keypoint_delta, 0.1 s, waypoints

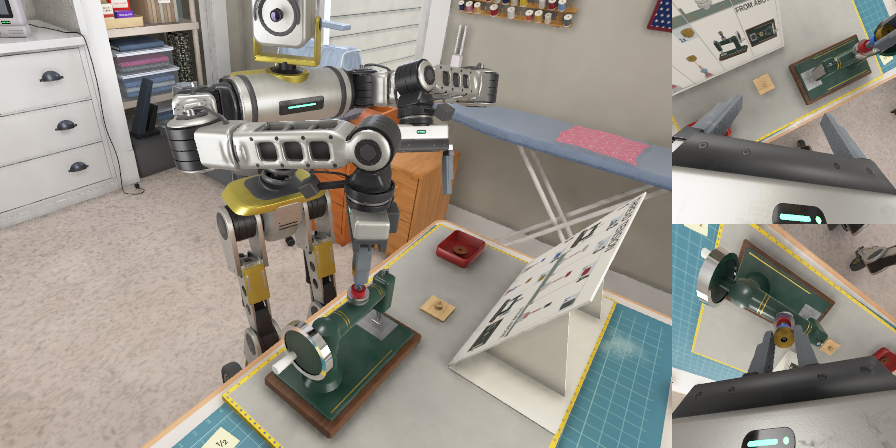R 62 422 522, 0 100 0, -6 0 100, 27. L 179 386 724, 9 88 -47, -98 0 -20, 110. Base. Camera 1519, 3 55 84, 100 -6 0

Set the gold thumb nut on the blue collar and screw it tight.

R499500500503500490501500510 L501500500499500500500499498 B501499500
